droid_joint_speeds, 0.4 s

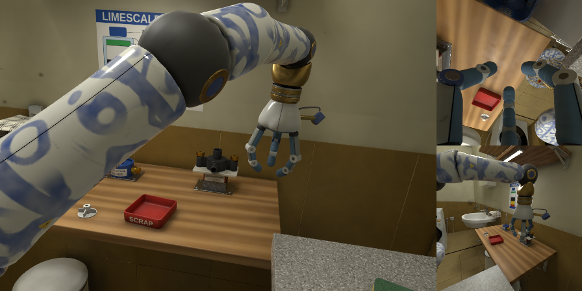R joints 64 48 40 51 -24 88 164, 474 -414 174, 6 5 -100, -95 32 -4, 38, tips 0 -27 147, 24 13 146, -24 13 146. Torso joints 454. Base. Camera -121 -249 414, 95 -7 -32, -5 -100 7

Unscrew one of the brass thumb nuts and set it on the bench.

[-0.31, 0.05, -0.08, -0.10, -0.13, 0.09, 0.02, 0.73, 0.000, 0.000, 0.000, 0.000, 0.000, 0.000, 0.000, 0.000, 0.000, 0.000, 0.000, 0.000, 0.000]
